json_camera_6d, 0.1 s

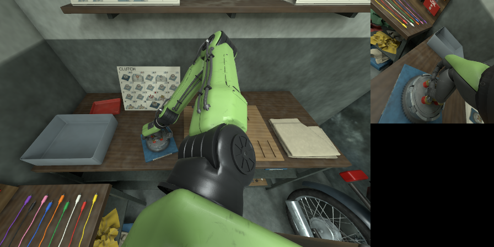R -174 83 673, -2 52 85, -100 6 -6, 0, tips 18 35 106, 20 56 108, 7 45 63, -10 42 56. Base. Head -66 52. Camera 679, 0 -61 -79
{"arm": {"position": [-0.174, 0.083, 0.673], "rotation": [0.085, 0.849, -0.521, -0.996, 0.063, -0.059], "gripper": 0.000, "thumb": [0.018, 0.035, 0.106], "index": [0.020, 0.056, 0.108], "middle": [0.007, 0.045, 0.063], "ring": [-0.010, 0.042, 0.056]}, "base": [0.000, 0.000, 0.000], "head": [-1.153, 0.909]}

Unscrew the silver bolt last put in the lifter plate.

{"arm": {"position": [-0.174, 0.083, 0.673], "rotation": [0.082, 0.849, -0.522, -0.996, 0.061, -0.058], "gripper": 0.006, "thumb": [0.018, 0.032, 0.107], "index": [0.020, 0.060, 0.108], "middle": [0.007, 0.045, 0.063], "ring": [-0.010, 0.042, 0.056]}, "base": [0.000, 0.000, 0.000], "head": [-1.152, 0.909]}
